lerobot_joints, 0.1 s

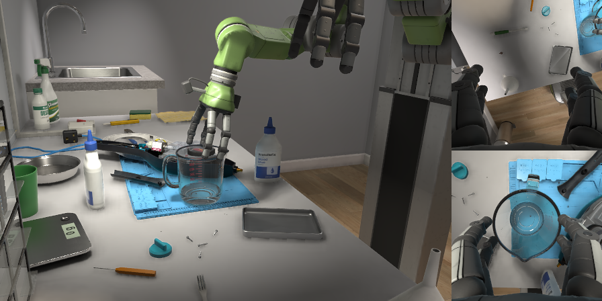R joints -29 21 64 9 143 96 -90, 623 63 141, 27 0 -96, 1 -100 0, 102, tips 18 -61 149, 18 57 151, -18 59 150, -18 -59 150. L joints 28 33 78 13 76 -157 114, 578 420 371, 17 -6 -98, -34 -94 0, 126, tips 18 74 147, 18 -74 147, -18 -74 147, -18 74 147. Torso joints 721. Camera 893 879 403, -35 -89 -30, -93 36 2
{"right_j1.pos": -28.8, "right_j2.pos": 21.0, "right_j3.pos": 64.1, "right_j4.pos": 9.1, "right_j5.pos": 143.1, "right_j6.pos": 96.0, "right_j7.pos": -90.3, "right_grip.pos": 81, "right_thumb_x.pos": 18.4, "right_thumb_y.pos": -61.2, "right_thumb_z.pos": 149.3, "right_index_x.pos": 18.4, "right_index_y.pos": 56.5, "right_index_z.pos": 150.6, "right_middle_x.pos": -18.4, "right_middle_y.pos": 58.6, "right_middle_z.pos": 150.2, "right_ring_x.pos": -18.4, "right_ring_y.pos": -58.8, "right_ring_z.pos": 150.2, "left_j1.pos": 27.5, "left_j2.pos": 32.7, "left_j3.pos": 77.6, "left_j4.pos": 13.0, "left_j5.pos": 76.0, "left_j6.pos": -156.7, "left_j7.pos": 114.3, "left_grip.pos": 100, "left_thumb_x.pos": 18.4, "left_thumb_y.pos": 74.0, "left_thumb_z.pos": 146.6, "left_index_x.pos": 18.4, "left_index_y.pos": -74.1, "left_index_z.pos": 146.5, "left_middle_x.pos": -18.4, "left_middle_y.pos": -74.1, "left_middle_z.pos": 146.5, "left_ring_x.pos": -18.4, "left_ring_y.pos": 74.1, "left_ring_z.pos": 146.5, "t1.pos": 721.0}

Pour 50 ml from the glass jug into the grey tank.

{"right_j1.pos": -28.5, "right_j2.pos": 22.8, "right_j3.pos": 58.6, "right_j4.pos": 9.8, "right_j5.pos": 144.8, "right_j6.pos": 91.8, "right_j7.pos": -88.4, "right_grip.pos": 89, "right_thumb_x.pos": 18.4, "right_thumb_y.pos": -69.2, "right_thumb_z.pos": 146.3, "right_index_x.pos": 18.4, "right_index_y.pos": 69.5, "right_index_z.pos": 146.6, "right_middle_x.pos": -18.4, "right_middle_y.pos": 70.6, "right_middle_z.pos": 146.2, "right_ring_x.pos": -18.4, "right_ring_y.pos": -70.8, "right_ring_z.pos": 146.2, "left_j1.pos": 27.5, "left_j2.pos": 32.8, "left_j3.pos": 77.5, "left_j4.pos": 12.9, "left_j5.pos": 76.0, "left_j6.pos": -156.7, "left_j7.pos": 114.3, "left_grip.pos": 100, "left_thumb_x.pos": 18.4, "left_thumb_y.pos": 74.0, "left_thumb_z.pos": 146.6, "left_index_x.pos": 18.4, "left_index_y.pos": -74.1, "left_index_z.pos": 146.5, "left_middle_x.pos": -18.4, "left_middle_y.pos": -74.1, "left_middle_z.pos": 146.5, "left_ring_x.pos": -18.4, "left_ring_y.pos": 74.1, "left_ring_z.pos": 146.5, "t1.pos": 720.9}
